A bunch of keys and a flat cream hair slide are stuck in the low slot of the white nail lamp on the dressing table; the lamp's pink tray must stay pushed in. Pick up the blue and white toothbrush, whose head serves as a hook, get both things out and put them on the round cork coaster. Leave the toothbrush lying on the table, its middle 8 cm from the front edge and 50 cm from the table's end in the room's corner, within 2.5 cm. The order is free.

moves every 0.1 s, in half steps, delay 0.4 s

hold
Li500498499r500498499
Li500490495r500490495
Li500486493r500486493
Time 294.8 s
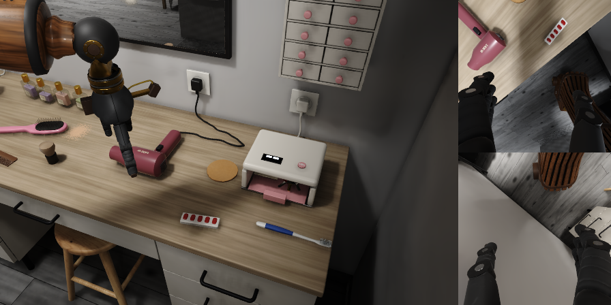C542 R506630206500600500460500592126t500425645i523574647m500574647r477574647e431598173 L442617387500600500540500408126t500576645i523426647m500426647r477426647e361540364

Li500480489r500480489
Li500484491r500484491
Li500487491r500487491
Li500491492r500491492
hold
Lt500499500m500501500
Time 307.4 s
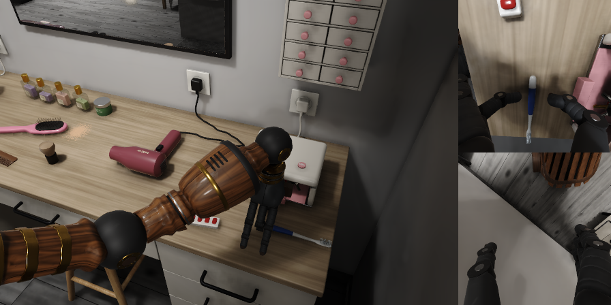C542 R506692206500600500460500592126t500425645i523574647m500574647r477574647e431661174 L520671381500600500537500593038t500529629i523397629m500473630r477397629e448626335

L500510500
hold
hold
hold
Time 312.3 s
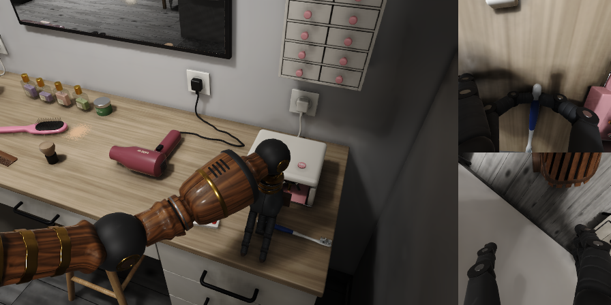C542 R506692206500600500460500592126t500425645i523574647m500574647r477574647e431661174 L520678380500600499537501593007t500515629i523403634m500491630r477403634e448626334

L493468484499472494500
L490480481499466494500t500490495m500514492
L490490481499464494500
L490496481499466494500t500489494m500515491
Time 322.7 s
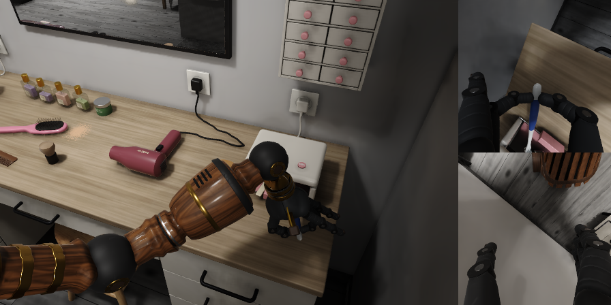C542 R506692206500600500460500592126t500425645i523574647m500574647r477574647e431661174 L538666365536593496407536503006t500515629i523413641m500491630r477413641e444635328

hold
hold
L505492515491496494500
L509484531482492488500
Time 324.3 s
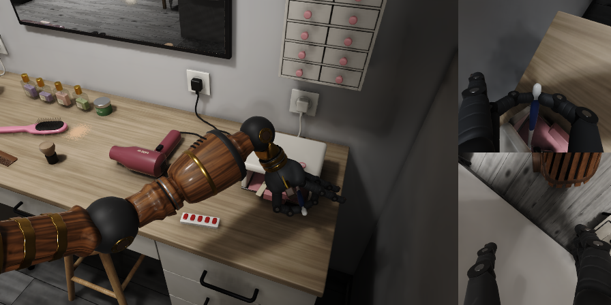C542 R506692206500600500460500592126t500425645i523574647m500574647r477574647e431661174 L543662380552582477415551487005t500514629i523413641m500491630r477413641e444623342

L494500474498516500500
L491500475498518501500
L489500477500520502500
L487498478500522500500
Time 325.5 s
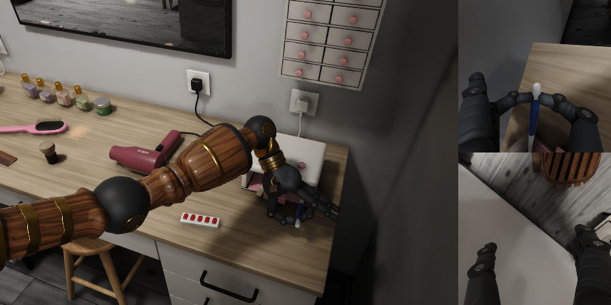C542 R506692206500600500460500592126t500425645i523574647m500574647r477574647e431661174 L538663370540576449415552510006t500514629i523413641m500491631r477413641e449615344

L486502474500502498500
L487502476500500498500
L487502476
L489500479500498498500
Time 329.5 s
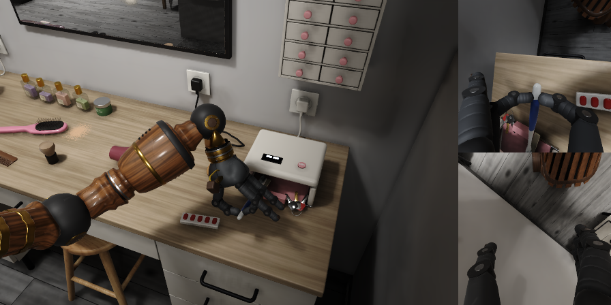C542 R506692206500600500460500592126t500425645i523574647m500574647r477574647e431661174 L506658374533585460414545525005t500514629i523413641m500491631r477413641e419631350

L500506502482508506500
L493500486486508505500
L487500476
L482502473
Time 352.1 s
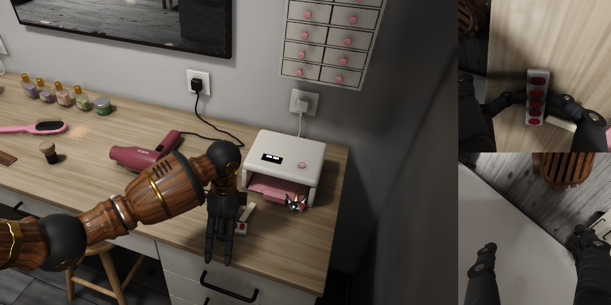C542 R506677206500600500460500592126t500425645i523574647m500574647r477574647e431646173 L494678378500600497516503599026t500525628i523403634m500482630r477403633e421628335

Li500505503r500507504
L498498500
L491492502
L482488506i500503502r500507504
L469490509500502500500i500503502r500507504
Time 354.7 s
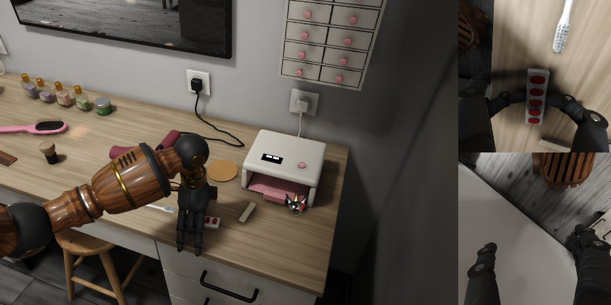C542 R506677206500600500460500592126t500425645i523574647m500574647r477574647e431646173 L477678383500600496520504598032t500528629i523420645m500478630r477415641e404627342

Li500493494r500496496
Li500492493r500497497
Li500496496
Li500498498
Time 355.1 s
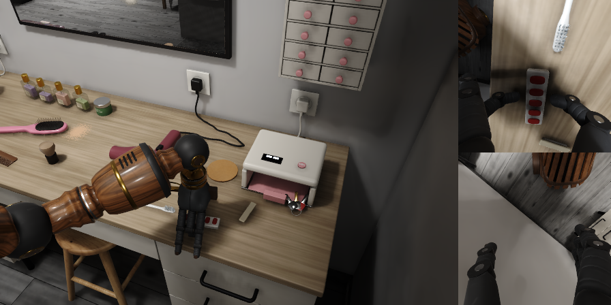C542 R506677206500600500460500592126t500425645i523574647m500574647r477574647e431646173 L477678383500600497520503598044t500532629i523404635m500470631r477401633e404627342

Li500498498
hold
hold
L500482500t500499500i500496496m500501500
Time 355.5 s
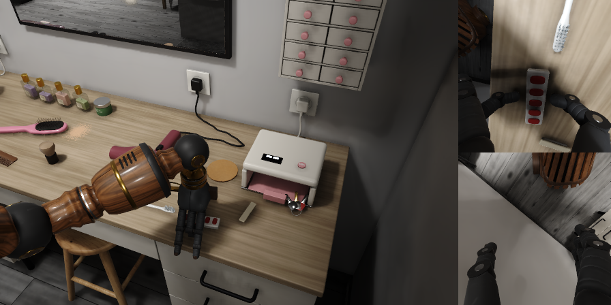C542 R506677206500600500460500592126t500425645i523574647m500574647r477574647e431646173 L477678383500600497520503598045t500532629i523400631m500470631r477398630e404628342

L502464499
L511450498500494498500
L519448498499486496500t500499500
L527460498497478493500
L533476498498470491500
L537486498498466489500
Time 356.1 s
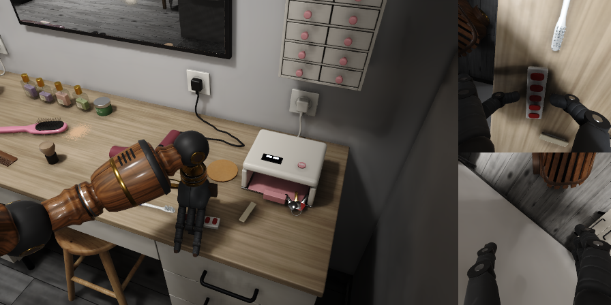C542 R506677206500600500460500592126t500425645i523574647m500574647r477574647e431646173 L477674383500600497520503598044t500532629i523400631m500470631r477398629e403627343

L537488498497466487500
L537490498497466487500
L537490498498466489500
L537490498498466489500
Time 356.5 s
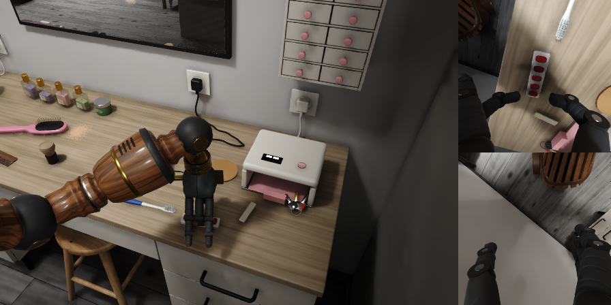C542 R506677206500600500460500592126t500425645i523574647m500574647r477574647e431646173 L483666383505600496504503600043t500531629i523400631m500471631r477398629e406625344

L537492498498466489500
L539492499500466490500
L541492499502464490500
L543492500502464490500
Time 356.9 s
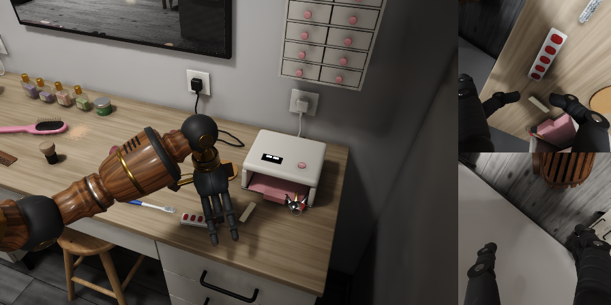C542 R506677206500600500460500592126t500425645i523574647m500574647r477574647e431646173 L491664382515599497479506598043t500531629i523400631m500471631r477398629e410625343

L543494500502466490500
L546494498504466491500
L546496498506466493500
L548496499506466493500
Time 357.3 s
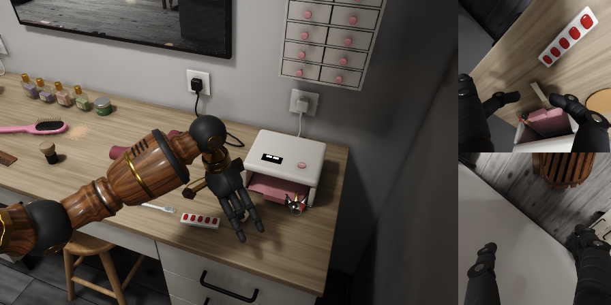C542 R506677206500600500460500592126t500425645i523574647m500574647r477574647e431646173 L500662382522597502454509589043t500531629i523400631m500471631r477398629e415626341

L551496502505464495500
L553500502507464496500
L553500502509466496500
L553500502509466498500
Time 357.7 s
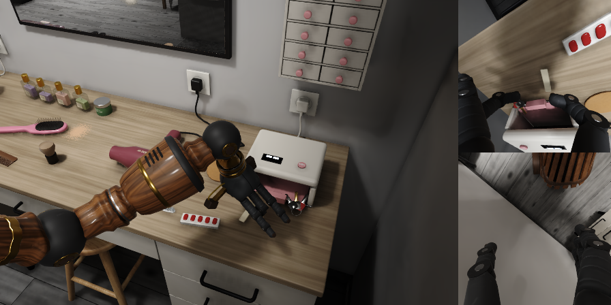C542 R506677206500600500460500592126t500425645i523574647m500574647r477574647e431646173 L510661382527596511433510574042t500531629i523400631m500471631r477398629e422627336

L553498502509464498500
L553500502509464496500
L553502502509466496500
L550508506507470497500
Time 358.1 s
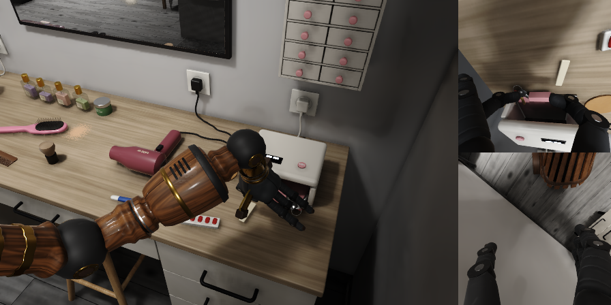C542 R506677206500600500460500592126t500425645i523574647m500574647r477574647e431646173 L522661383526594522417510554042t500531629i523400631m500471631r477398629e434626330

L543516508507474497500
L526524510505484497500
L512524509
L502514509500500500500
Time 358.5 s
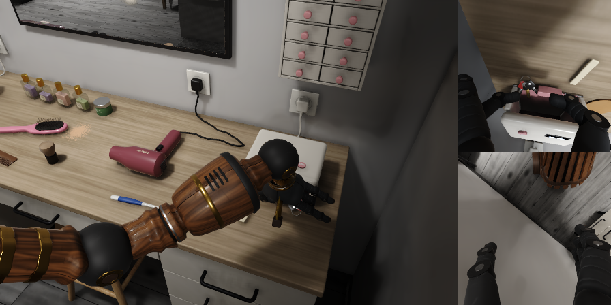C542 R506677206500600500460500592126t500425645i523574647m500574647r477574647e431646173 L533661384520592534405509531042t500531629i523400631m500471631r477398629e447620324

hold
L498500500
hold
hold
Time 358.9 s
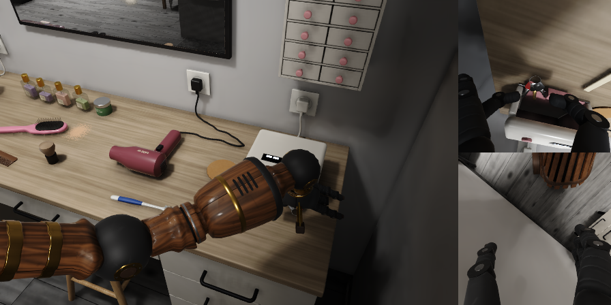C542 R506678206500600500460500592126t500425645i523574647m500574647r477574647e431646173 L540666386516591539402510518042t500531629i523400631m500471631r477398629e454614323

hold
L501512504
L504524509
L506532512
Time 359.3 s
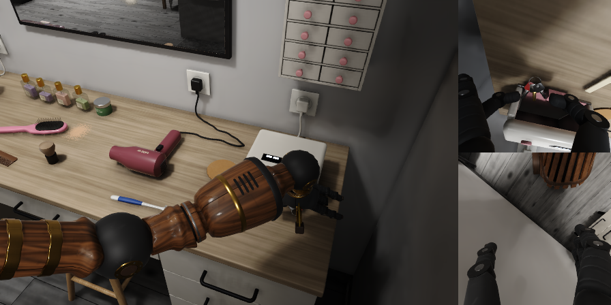C542 R506677206500600500460500592126t500425645i523574647m500574647r477574647e431646173 L540666386516591539402509519042t500531629i523400631m500471631r477398629e455613324

L507532512
L506528512
L504520509
L503516507
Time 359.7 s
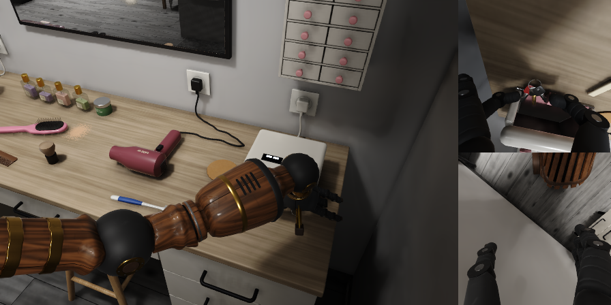C542 R506677206500600500460500592126t500425645i523574647m500574647r477574647e431646173 L540670388516591539402509519042t500531629i523400631m500471631r477398629e455612324

L501512504
L501506502
L500502500
hold
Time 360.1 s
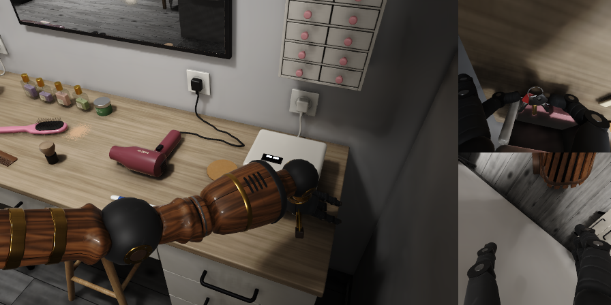C542 R506677206500600500460500592126t500425645i523574647m500574647r477574647e431646173 L542676390516591539402509519042t500531629i523400631m500471631r477398629e459607326

hold
Lt500495500i500498498m500504500
Lt500494500m500505500
Lm500505500
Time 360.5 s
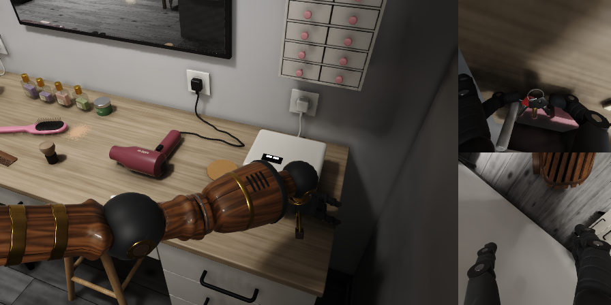C542 R506677206500600500460500592126t500425645i523574647m500574647r477574647e431646173 L542677390516591539402509519042t500531629i523400631m500471631r477398629e460605326

Lt500496500m500505500
Li500497497m500505500
Lt500498500m500505500
Lt500497499m500505500
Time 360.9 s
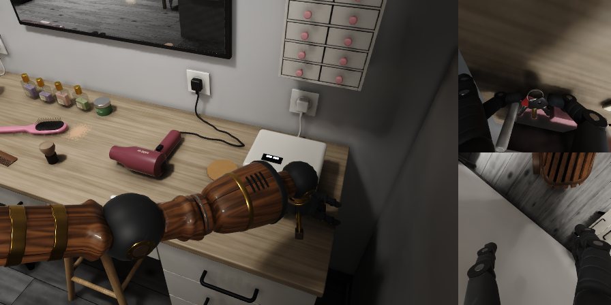C542 R506677206500600500460500592126t500425645i523574647m500574647r477574647e431646173 L542677390516591539402509519035t500527629i523400632m500474631r477398629e460605326

Lt500497499m500505500
Lt500496499m500505500
Lt500500499m500502499
Lt500498498i500498498m500505497r500503503
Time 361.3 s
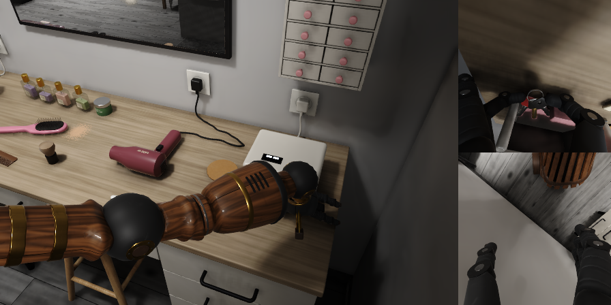C542 R506677206500600500460500592126t500425645i523574647m500574647r477574647e431646173 L542677390516591539402509519027t500525629i523401632m500480630r477398629e460605326

Li500501500r500505504
Lt500496499i500501501m500506498r500506505
L500500502i500501501m500505498r500506505
Lr500506505
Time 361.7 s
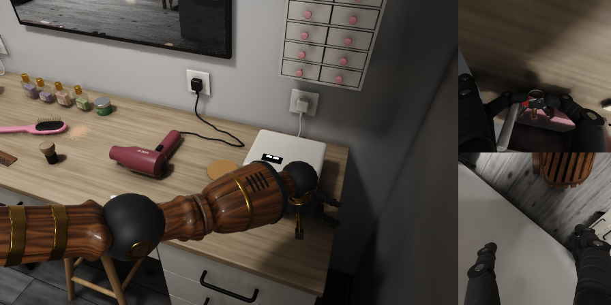C542 R506677206500600500460500592126t500425645i523574647m500574647r477574647e431646173 L542677390516591539402509519024t500523629i523401633m500482631r477398629e460605326

L500500500m500505498r500506504
Lr500502502
hold
Lr500501500
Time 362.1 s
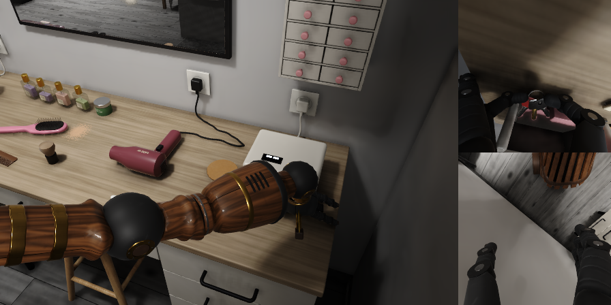C542 R506677206500600500460500592126t500425645i523574647m500574647r477574647e431646173 L542677391516591539402509519022t500523629i523404635m500483630r477404634e460605327

Lr500498498
hold
hold
L500488500
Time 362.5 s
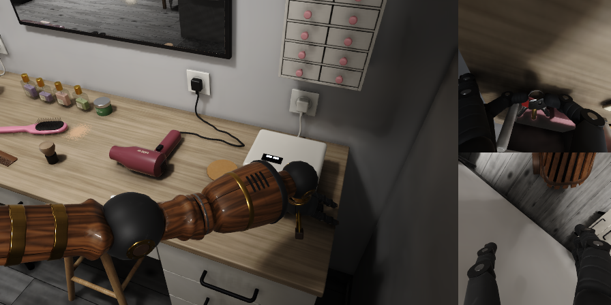C542 R506677206500600500460500592126t500425645i523574647m500574647r477574647e431646173 L542677391516591539402509519022t500523629i523404635m500483630r477406637e460605327

L500478500
L500470500
L499468498
L499468496
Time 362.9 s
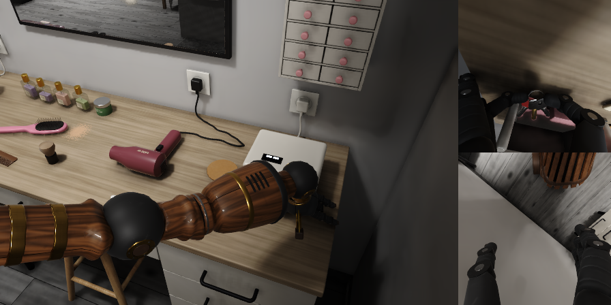C542 R506677206500600500460500592126t500425645i523574647m500574647r477574647e431646173 L542677390516591539402509519022t500523629i523404635m500483630r477410639e460605327

L498470491
L494474482
L487482468
L480488461
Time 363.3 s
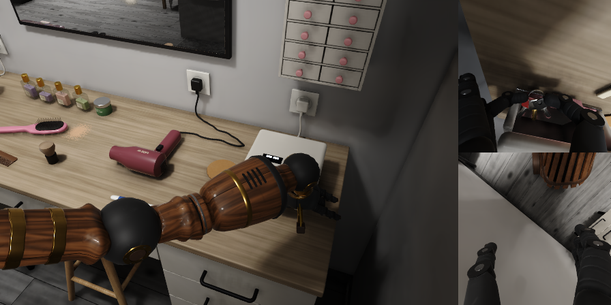C542 R506677206500600500460500592126t500425645i523574647m500574647r477574647e431646173 L542671390516591538402510519022t500523629i523404635m500483630r477410639e458607326

L477490460500502500500
L462490469498510500500
L443488480498518501500
L426488501496526501500
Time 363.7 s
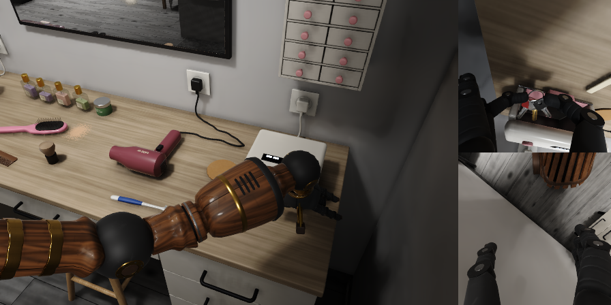C542 R506677206500600500460500592126t500425645i523574647m500574647r477574647e431646173 L540666385516591538402510519022t500523629i523404635m500483630r477410639e455613324

L418488516494532501500
L416488524493534503500
L417488528493534503500
L422490533493536503500
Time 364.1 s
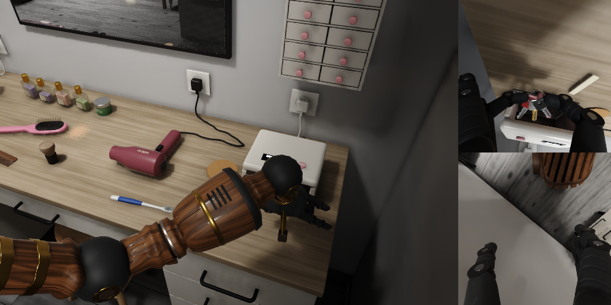C542 R506678206500600500460500592126t500425645i523574647m500574647r477574647e431646173 L530664379520591536405510528021t500523629i523404635m500483630r477409639e445624320

L430494537495536503500
L436496545497536503500
L439500549497534505500
L445500553497534505500
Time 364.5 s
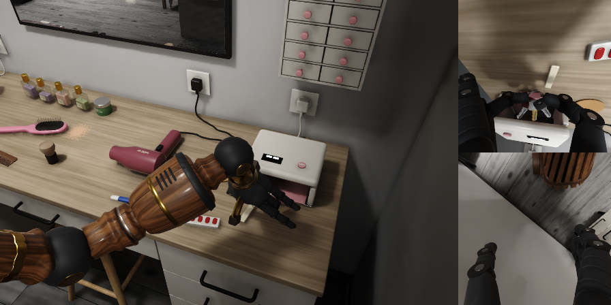C542 R506677206500600500460500592126t500425645i523574647m500574647r477574647e431646173 L512662384527593526415511551021t500523629i523404635m500484630r477409639e426630330

L446502553497536503500
L448502556499536504500
L451502558499534506500
L459506562499532506500
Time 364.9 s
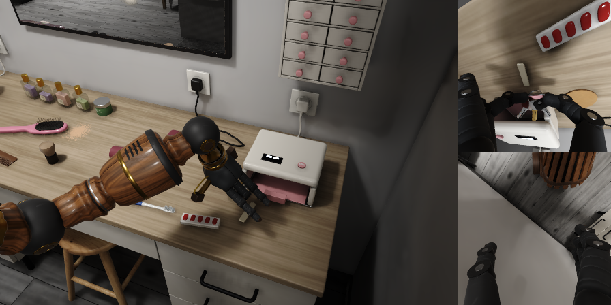C542 R506677206500600500460500592126t500425645i523574647m500574647r477574647e431646173 L499661394529594516431510571021t500523629i523404635m500484630r477409639e410626342

L468510566499530506500
L480514569501526506500
L492514568503522507500
L499516564503520507500
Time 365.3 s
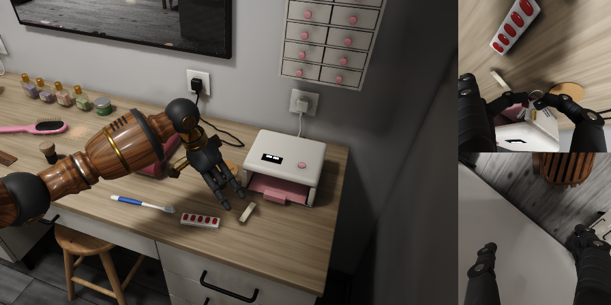C542 R506677206500600500460500592126t500425645i523574647m500574647r477574647e431646173 L488662406529595507452508587021t500523629i523404635m500484630r477409639e402618352

L502516560503516507500
L501520549503512507500
L502526535501508504500
L500528518501506502500
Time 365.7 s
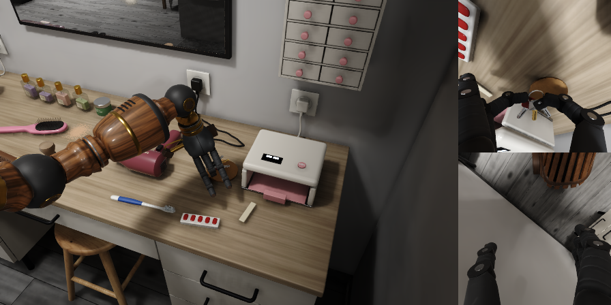C542 R506677206500600500460500592126t500425645i523574647m500574647r477574647e431646173 L485665421526597501469507595021t500523629i523404635m500484630r477409639e409611357

L501526504
L500524500
L500522502
L500514500
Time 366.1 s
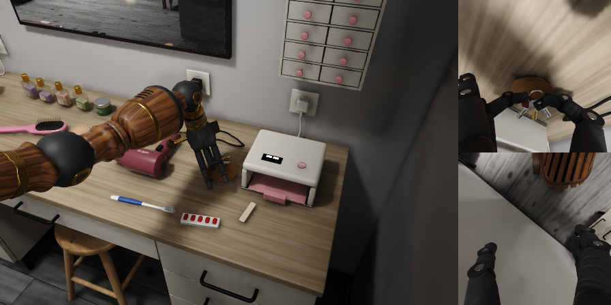C542 R506677206500600500460500592126t500425645i523574647m500574647r477574647e431646173 L485671430522597499477506597021t500523629i523404635m500484630r477409639e424601360

hold
L500500500
hold
hold
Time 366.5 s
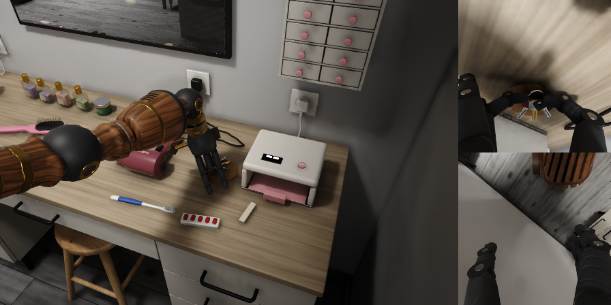C542 R506677206500600500460500592126t500425645i523574647m500574647r477574647e431646173 L485676430522598499478506597021t500523629i523404635m500484630r477409639e429597360

Lr500496497
Lt500499499m500502499r500498499
Lt500501500m500499500r500499500
Lt500502500m500498500
Lt500503500m500496500
Lt500505500m500496500
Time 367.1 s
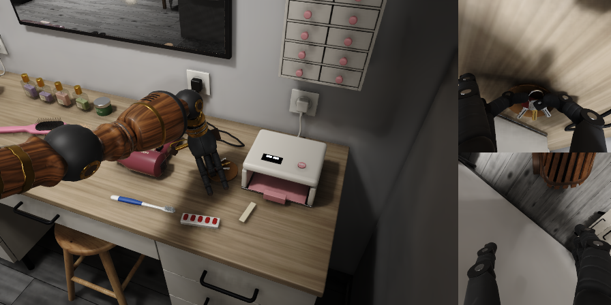C542 R506677206500600500460500592126t500425645i523574647m500574647r477574647e431646173 L485676430522598500478505597021t500523629i523404635m500484630r477409639e429597359

Lt500505500i500497498m500492500r500495496
Lt500503500i500496496r500494496
Li500495496r500495497
Lr500491492
